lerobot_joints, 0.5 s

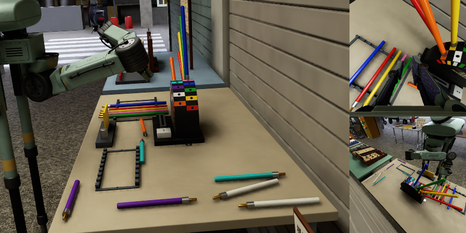R joints 23 105 -70 130 -102 100 74, 599 270 990, 58 12 -80, 46 -86 20, 22. Torso joints 618. Base. Camera 587 -1487 1351, 7 95 -30, 100 -9 -4
{"j1.pos": 23.0, "j2.pos": 104.8, "j3.pos": -69.6, "j4.pos": 130.4, "j5.pos": -101.9, "j6.pos": 99.7, "j7.pos": 74.3, "grip.pos": 18, "t1.pos": 618.2, "forward.pos": 0.0, "left.pos": 0.0, "turn_left.pos": 0.0}

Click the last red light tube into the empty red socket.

{"j1.pos": 6.1, "j2.pos": 99.6, "j3.pos": -79.3, "j4.pos": 116.4, "j5.pos": -82.5, "j6.pos": 96.4, "j7.pos": 106.3, "grip.pos": 18, "t1.pos": 617.4, "forward.pos": 0.0, "left.pos": 0.0, "turn_left.pos": 0.0}
